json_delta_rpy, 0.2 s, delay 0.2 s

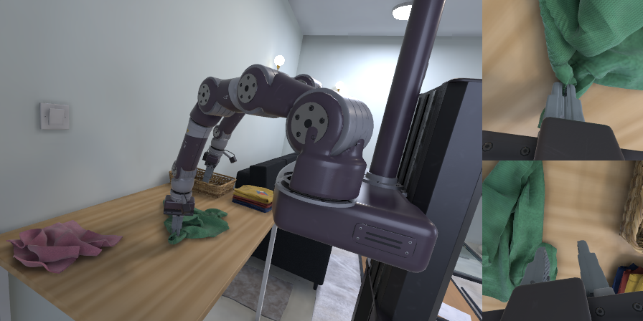R 564 -320 155, 23 -4 -97, 31 -94 11, 38. L 488 -21 41, 7 -3 -100, -79 -62 -3, 4. Base. Camera 39 582 463, 37 -91 -19, -90 -40 14

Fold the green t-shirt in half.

{"right": {"position": {"x": -30.1, "y": -8.7, "z": -0.9}, "rotation": {"roll": 0.3, "pitch": 2.0, "yaw": 6.1}, "grip": 0.41}}
